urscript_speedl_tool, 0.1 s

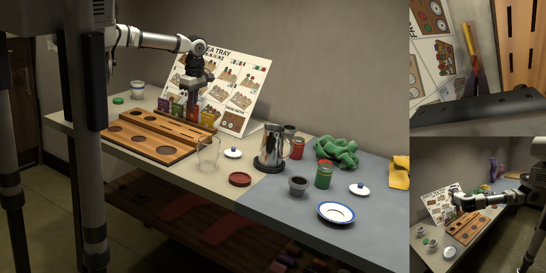R -7 531 1402, 1 100 -1, -59 0 -81, 5. Base. Camera 611, 3 42 91, 100 -7 0

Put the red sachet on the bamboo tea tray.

speedl(in_tool([-0.019, 0.167, -0.069, 0.00, 0.00, 0.00]), a=5)
rq_move(254)
set_base([0.000, 0.000, 0.00])
